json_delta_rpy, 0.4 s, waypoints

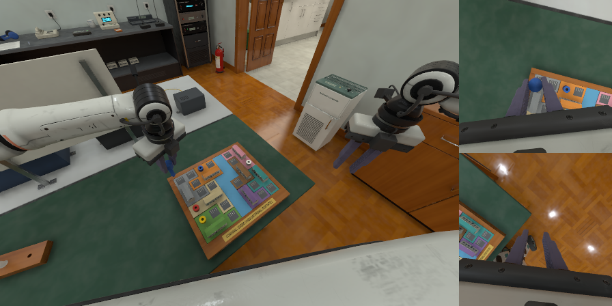R 350 -410 948, 0 0 -100, -54 -84 0, 34. L 469 140 914, 15 19 -97, 75 -66 -2, 29. Base. Camera 145 -13 1338, 62 -11 -77, -17 -99 0

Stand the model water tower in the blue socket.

{"right": {"position": {"x": -0.2, "y": -0.3, "z": -0.2}, "rotation": {"roll": 0.1, "pitch": 0.0, "yaw": 0.0}}, "left": {"position": {"x": 36.3, "y": -85.6, "z": -5.9}, "rotation": {"roll": -0.3, "pitch": -0.5, "yaw": -1.4}, "grip": 0.00}, "base": {"forward": 0.0, "left": 0.1, "turn_left": 0.0}}
